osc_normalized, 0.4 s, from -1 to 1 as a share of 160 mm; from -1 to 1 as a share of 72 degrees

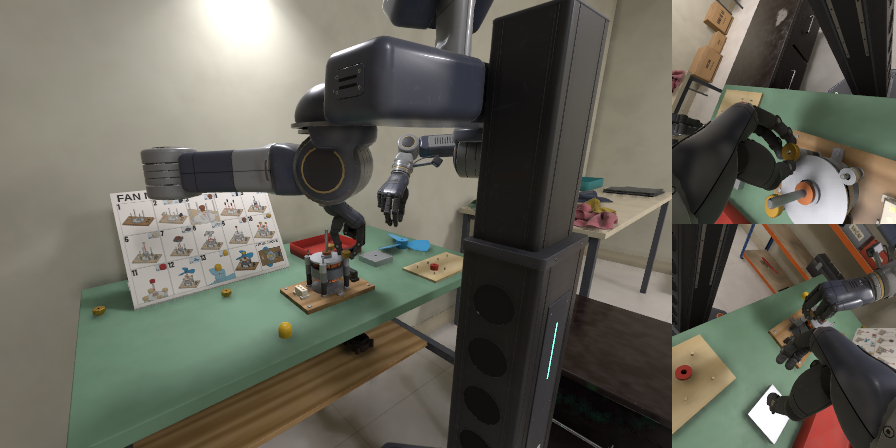R 320 -195 151, 0 0 -100, -34 94 0, 40, tips 15 19 124, 24 74 125, 6 74 125, -10 41 66, -21 39 59. L 286 27 111, 12 3 -99, 66 74 11, 9, tips 13 -33 124, 27 -62 126, 6 -52 122, -10 -41 58, -21 -41 53. Base. Camera -312 503 388, 78 -58 -26, -60 -80 -2

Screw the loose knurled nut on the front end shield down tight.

[-0.001, -0.004, 0.000, 0.000, 0.000, 0.000, 0.18, 0.000, 0.000, 0.000, 0.000, 0.000, 0.000, 0.000, 0.000, 0.000, 0.000, 0.000, 0.000, 0.000, 0.000, 0.000, -0.005, 0.015, 0.001, -0.001, 0.000, -0.374, 1.00, -0.013, 0.063, 0.051, 0.006, -0.027, 0.019, 0.003, -0.029, 0.020, -0.003, -0.012, -0.010, -0.003, -0.004, -0.006, 0.000, 0.000, 0.000]
